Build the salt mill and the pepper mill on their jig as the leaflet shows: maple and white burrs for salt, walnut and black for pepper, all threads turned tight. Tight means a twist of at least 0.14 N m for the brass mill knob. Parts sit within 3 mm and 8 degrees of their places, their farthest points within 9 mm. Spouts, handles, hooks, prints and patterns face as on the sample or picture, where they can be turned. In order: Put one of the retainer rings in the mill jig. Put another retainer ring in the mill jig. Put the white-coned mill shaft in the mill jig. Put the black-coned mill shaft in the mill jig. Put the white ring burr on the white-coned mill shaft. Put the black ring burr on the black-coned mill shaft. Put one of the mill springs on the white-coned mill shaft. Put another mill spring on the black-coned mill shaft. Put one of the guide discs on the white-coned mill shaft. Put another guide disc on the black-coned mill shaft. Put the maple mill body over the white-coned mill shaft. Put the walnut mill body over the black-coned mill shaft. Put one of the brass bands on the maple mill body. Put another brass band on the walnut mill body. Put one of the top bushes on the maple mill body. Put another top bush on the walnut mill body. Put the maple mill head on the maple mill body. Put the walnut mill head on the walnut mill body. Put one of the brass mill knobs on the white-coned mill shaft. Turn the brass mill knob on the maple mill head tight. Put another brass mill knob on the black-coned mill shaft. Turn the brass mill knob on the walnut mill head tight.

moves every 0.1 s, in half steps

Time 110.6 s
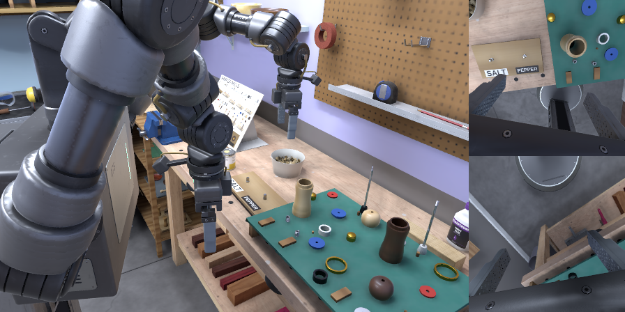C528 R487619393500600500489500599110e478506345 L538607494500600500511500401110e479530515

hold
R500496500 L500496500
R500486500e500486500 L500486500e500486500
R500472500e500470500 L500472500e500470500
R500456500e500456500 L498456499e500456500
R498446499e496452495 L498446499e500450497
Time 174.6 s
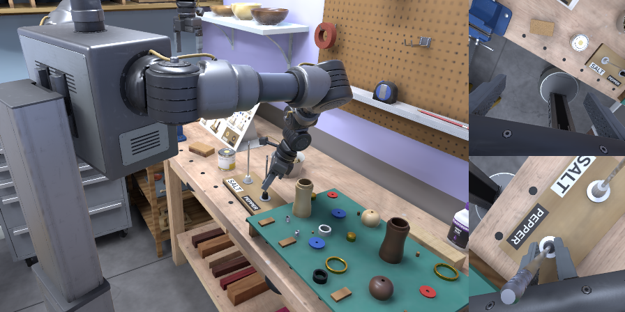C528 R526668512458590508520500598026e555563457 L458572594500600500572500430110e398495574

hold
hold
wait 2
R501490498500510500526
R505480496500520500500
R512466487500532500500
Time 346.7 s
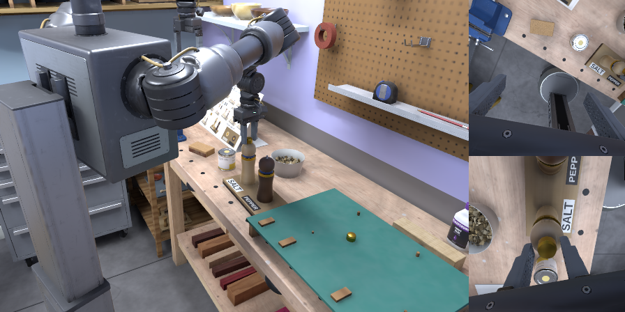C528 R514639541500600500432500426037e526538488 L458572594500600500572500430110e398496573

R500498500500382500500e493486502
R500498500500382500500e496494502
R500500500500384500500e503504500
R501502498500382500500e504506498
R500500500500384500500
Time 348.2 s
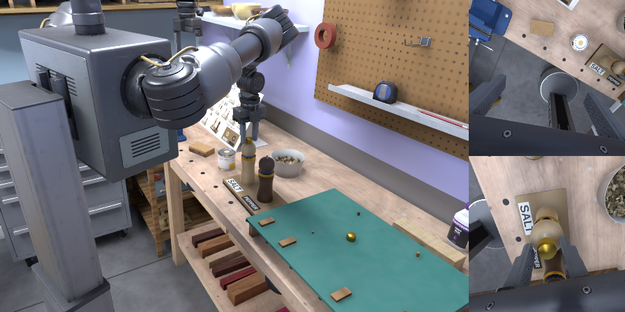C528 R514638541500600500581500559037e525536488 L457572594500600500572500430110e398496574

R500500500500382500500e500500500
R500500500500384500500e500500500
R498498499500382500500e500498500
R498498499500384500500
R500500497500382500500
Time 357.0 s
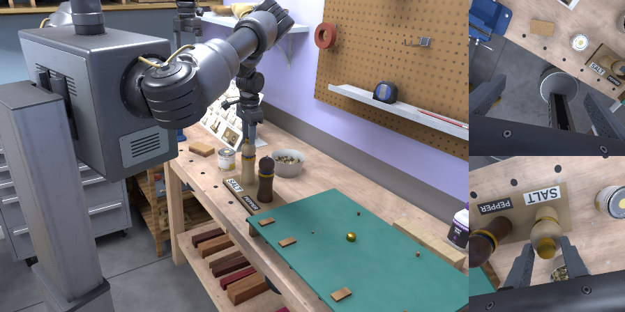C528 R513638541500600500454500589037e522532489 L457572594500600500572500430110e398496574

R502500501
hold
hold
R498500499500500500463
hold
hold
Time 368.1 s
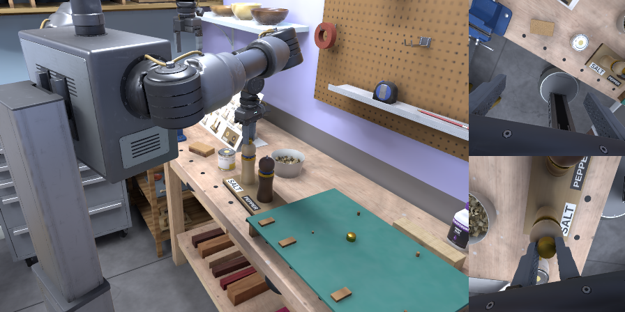C528 R514639541500600500428500430024e530548487 L457572594500600500572500430110e398496573

R500500500500624500500e500496500
R500500500500624500500e500498500
R500500500500624500500
R500500500500624500500e504504498
R500500500500616500500e504504498
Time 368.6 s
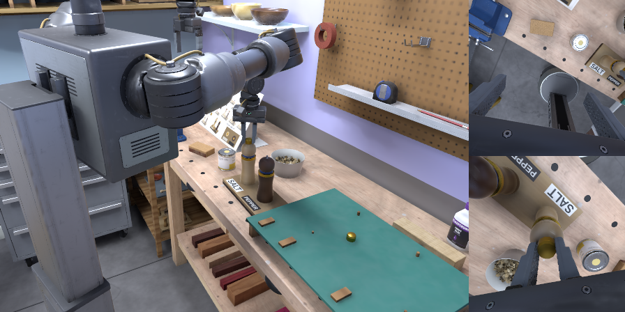C528 R514639541500600500403500525024e530548487 L457572594500600500572500430110e398496574

R500500500500578500500
hold
R500500500500508500500
hold
hold
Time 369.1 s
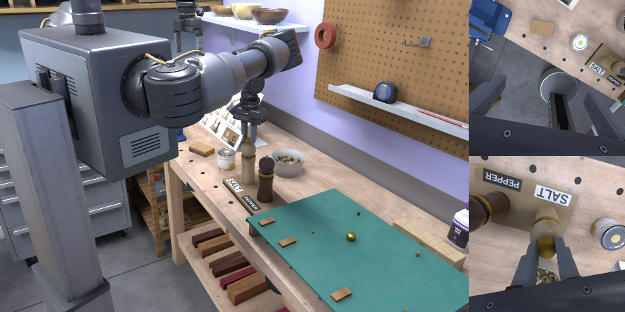C528 R514639541500600499418500557024e530549487 L457572594500600500572500430110e398496574

hold
R498500499501498498513
hold
R500500500500500500500
hold
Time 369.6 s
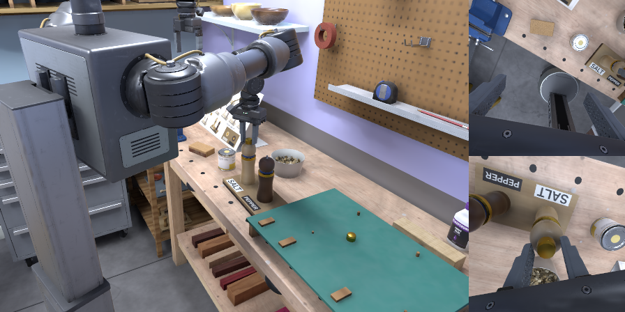C528 R514639541500600500418500557037e530549487 L457572594500600500572500430110e398496574

hold
hold
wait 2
R498500499500454500500
R500500500500408500500
R500498500500380500500e494470501
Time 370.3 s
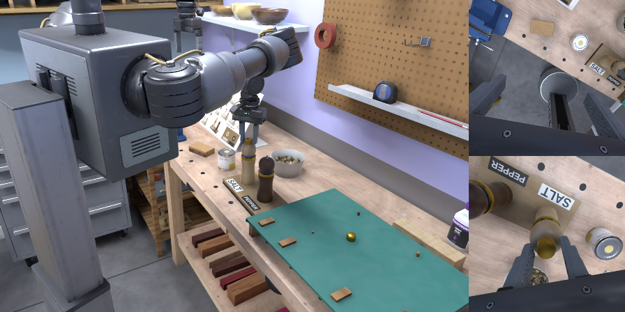C528 R513639541500600500409500542037e529547487 L458572594500600500572500430110e398496574

R501498498500376500500
R501498498500376500500e488462503
R500500500500376500500
R500498500500376500500
R498500499500376500500
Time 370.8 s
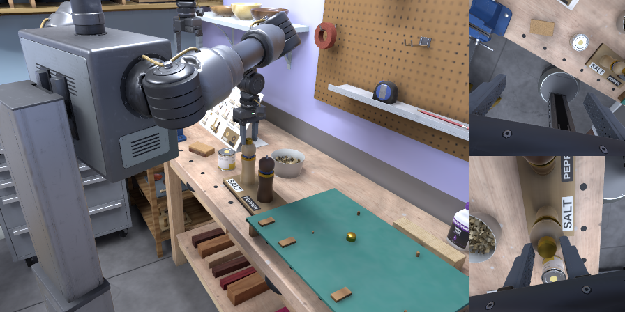C528 R514639541500600500424500435037e526540488 L457572594500600500572500430110e398496574

R500498500500378500500
R500500500500376500500e497494500
R500498500500376500500
R500500500500376500500e500500500
R500500500500376500500e500500500
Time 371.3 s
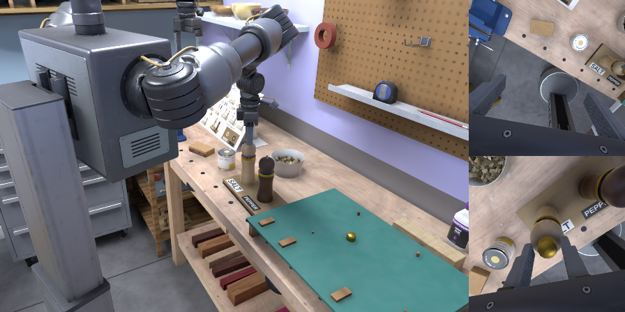C528 R514639541500600500517500401037e525536489 L458572594500600500572500430110e398496574

R498502499500378500500e503506500
R500500500500376500500e504504498
R500498500500376500500e501498498
R501498498500376500500e504502498
R501500498500376500500
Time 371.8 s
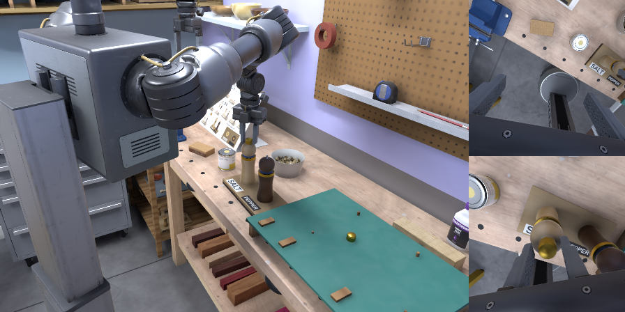C528 R514639541500600500593500463037e525537488 L458572594500600500572500430110e398496574

R500500500500376500500e496496502
R500500500500376500500e499502502
R498500499500378500500e504504498
R500500500500376500500e504504498
R500498500500376500500e500500500
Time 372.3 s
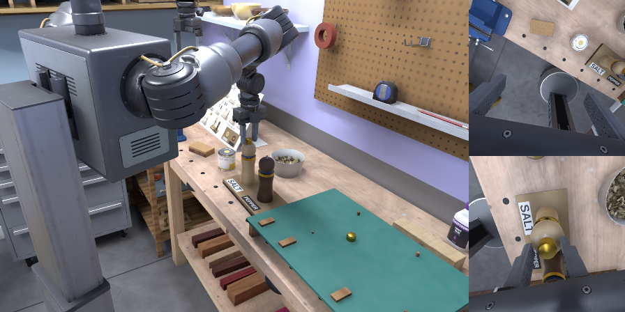C528 R514639541500600500579500561037e525537488 L457572594500600500572500430110e398496574

R500500500500376500500e500500500
R501500498500376500500e497496500
R498500499500374500500e496496502
R498500499500376500500
R500500500500384500500
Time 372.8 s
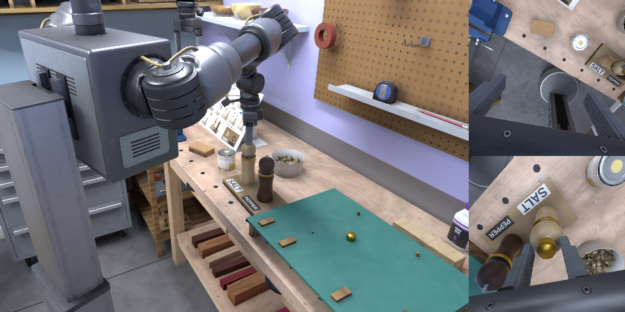C528 R513639541500600500498500600037e524536489 L457572594500600500572500430110e398496574

R501500498500424500500
R500498500500466500500
hold
R500500500500500500500
hold
R500500500500500500463
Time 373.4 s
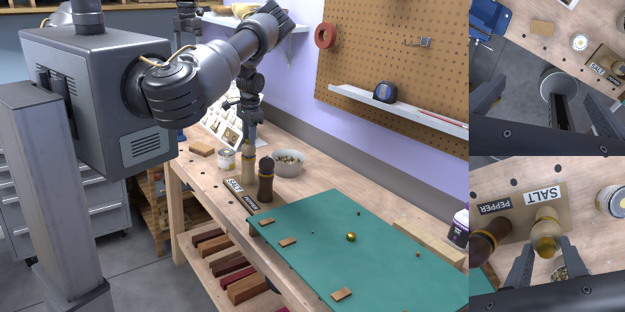C528 R514639541500600500455500589037e522534489 L458572594500600500572500430110e398496574

hold
hold
hold
hold
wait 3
R500500500500540500500
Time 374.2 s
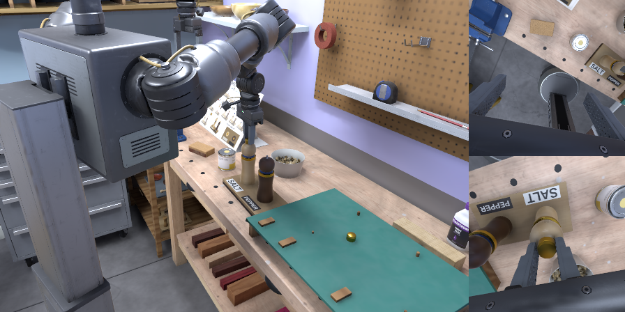C528 R514639541500600500455500589025e522534489 L458572594500600500572500430110e398496574

R500500500500580500500
R500500500500606500500
R501500498500610500500
R501500498500610500500
R500500500500608500500
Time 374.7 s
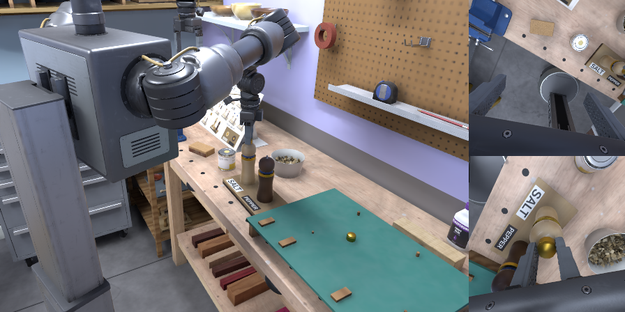C528 R514639541500600500532500595025e526539488 L458572594500600500572500430110e398496574

R500500500500608500500
R498500499500608500500
R498500499500608500500
R498500499500606500500
R500500500500594500500
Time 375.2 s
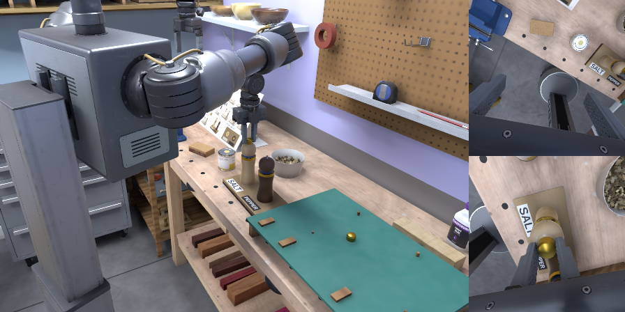C528 R514639541500600500594500534025e529546487 L458572594500600500572500430110e398496574

R500500500502578501500e504512498
R500500500502570501500e501498498
R498500499500564500500
R498500499500544500500
hold
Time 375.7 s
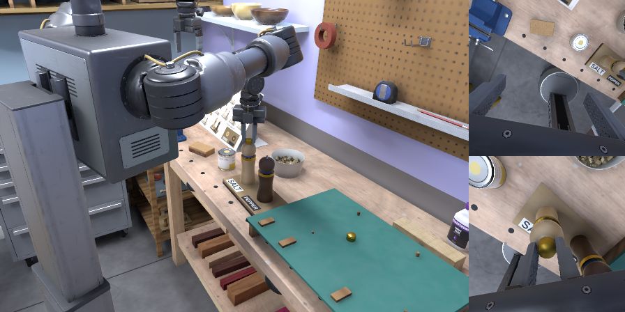C528 R514639541500600500598500478025e530547487 L457572594500600500572500430110e398496573

R500500500
hold
hold
R500500500500538500500e500498500
R500500500500576500500
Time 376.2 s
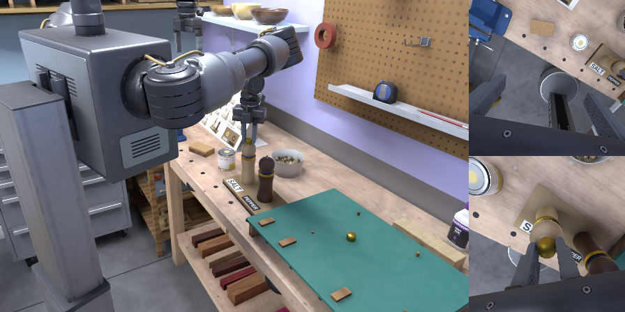C528 R514639541500600500593500463025e530547487 L458572594500600500572500430110e398496573

R500500500500600500500e500498500
R500500500500602500500e500496500
R500500500500604500500e500494500
R500500500502604501500e501500498
R500500500502602501500e501496498
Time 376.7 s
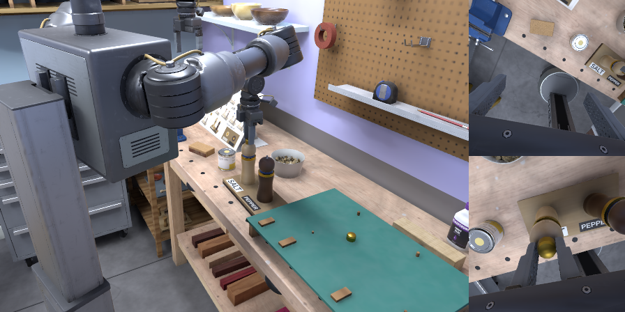C528 R514639541500600500533500405025e529547487 L457572594500600500572500430110e398496574

R500500500500600500500
R499500502500590500500e500496500
R499500502500578500500
R500500500501570498500
R500500500501564498500e505498496
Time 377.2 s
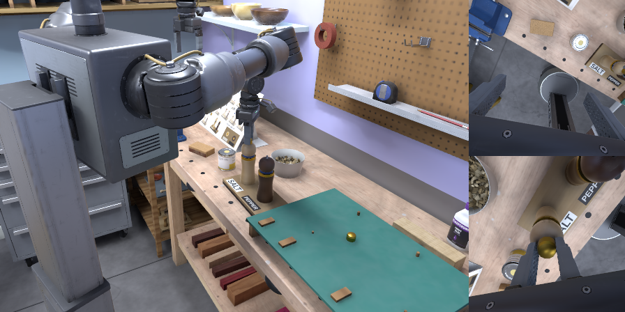C528 R513639541500600499464500407025e529548487 L457572594500600500572500430110e398496574

R500500500502542501500
R500500500502518501500
hold
hold
R500500500500538500500
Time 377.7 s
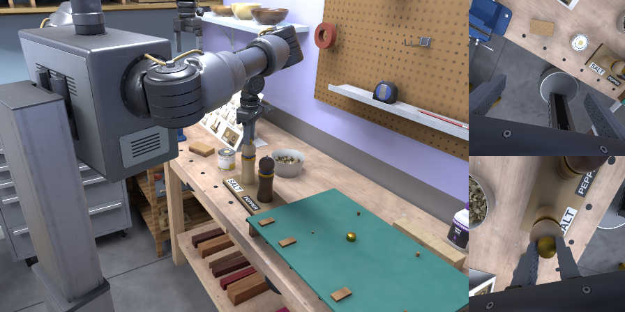C528 R514639541500600500452500413025e530547487 L458572594500600500572500430110e398496574

R500500500500576500500e500500500
R500500500500602500500
R500500500500602500500e501492498
R500500500500604500500
R500500500500604500500e501492498
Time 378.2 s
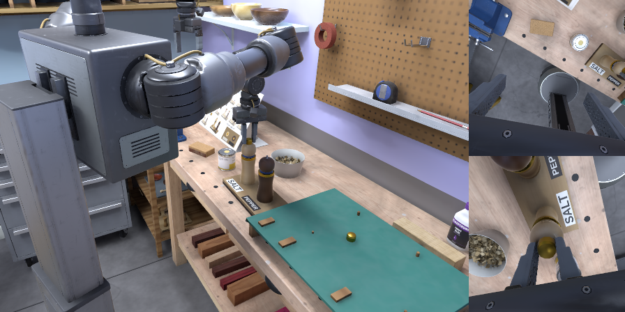C528 R514639541500600500406500467025e530548487 L457572594500600500572500430110e398496574

R500500500500604500500
R500500500500600500500e500496500
R500500500500590500500
R500500500500578500500
R500500500500570500500e504512498
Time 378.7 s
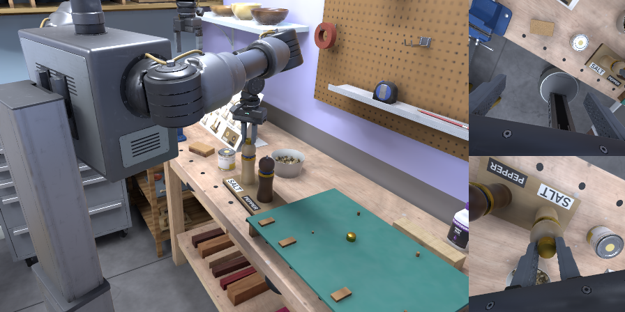C528 R514639541500600500410500544025e530549487 L458572594500600500572500430110e398496574

R500500500500564500500
R500500500501544498500
hold
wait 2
R498500499500500500512
hold
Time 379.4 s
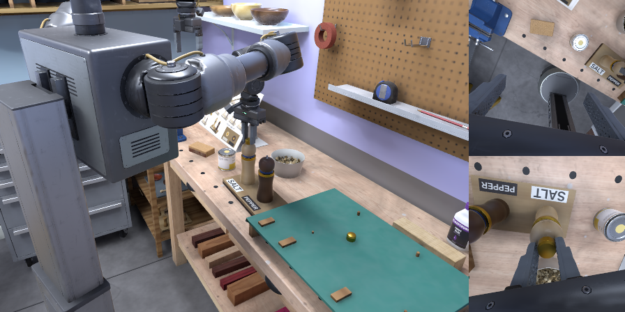C528 R514639541500600500427500569025e530550486 L457572594500600500572500430110e398496574

hold
hold
hold
hold
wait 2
R500498500500460500500
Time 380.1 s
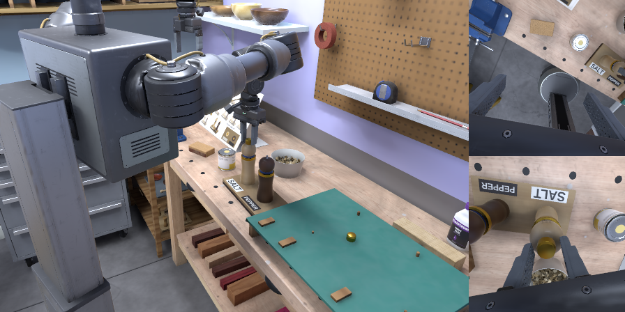C528 R513639541500600500427500568037e530550486 L458572594500600500572500430110e398496574

R500498500500418500500
R500498500500390500500e493470502
R500500500500390500500
R501500498500388500500
R500500500500390500500
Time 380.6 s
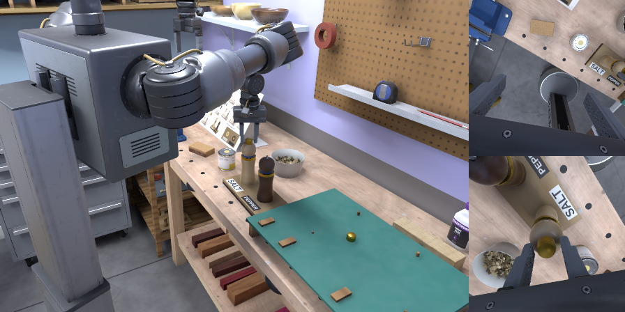C528 R513639541500600500401500487037e529545487 L457572594500600500572500430110e398496574

R500498500500388500500e486468505
R500498500500396500500
R501498498500430500500
hold
R500500500
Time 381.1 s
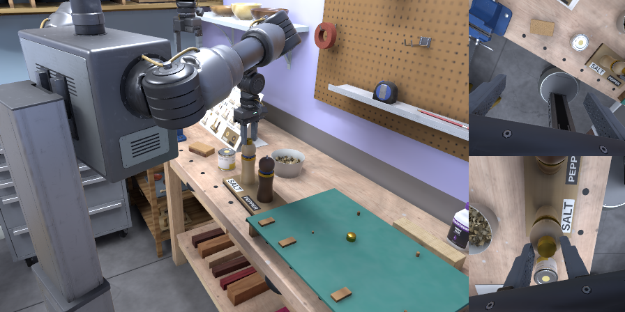C528 R514639541500600500425500434037e527540488 L457572594500600500572500430110e398496574

hold
hold
R500500500500500500463
hold
hold
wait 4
